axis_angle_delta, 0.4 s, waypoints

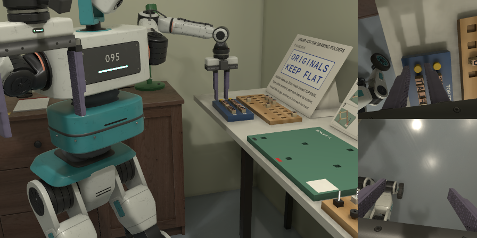R 417 -344 288, 0 0 -100, 0 -100 0, 128. L 49 608 48, 0 0 -100, 57 82 0, 30. Base. Camera 1031 -629 500, -67 67 -33, 71 70 -3

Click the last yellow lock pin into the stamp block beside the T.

right position: 0.0 0.0 0.0
left position: 3.7 -1.1 5.5; rotation: 0.71 -0.69 -0.16 0.1; gripper: 9.3
base: 0.0 0.0 0.0
